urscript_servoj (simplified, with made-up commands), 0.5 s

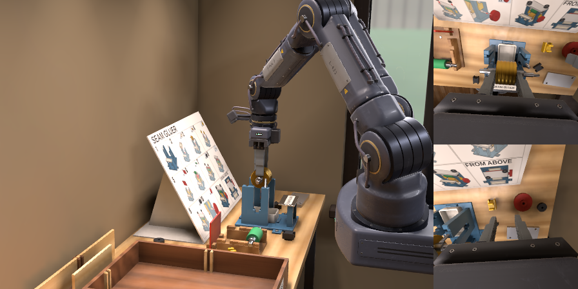R joints 7 29 -6 108 -25 41 6, 432 -298 113, 0 0 -100, 1 -100 0, 36. L joints -53 55 -10 86 -8 54 51, 393 -133 151, 1 1 -100, -1 -100 -1, 39. Torso joints 531. Base. Camera 104 1397 552, 26 -94 -21, -96 -27 2
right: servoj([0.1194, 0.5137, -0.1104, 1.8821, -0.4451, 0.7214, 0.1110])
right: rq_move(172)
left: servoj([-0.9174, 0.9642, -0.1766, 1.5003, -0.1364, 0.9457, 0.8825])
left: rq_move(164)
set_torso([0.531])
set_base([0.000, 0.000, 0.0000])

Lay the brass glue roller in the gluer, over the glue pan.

left: servoj([-0.9066, 1.0091, -0.1773, 1.5163, -0.1384, 0.8840, 0.8846])
left: rq_move(186)
set_base([0.000, 0.000, -0.0002])
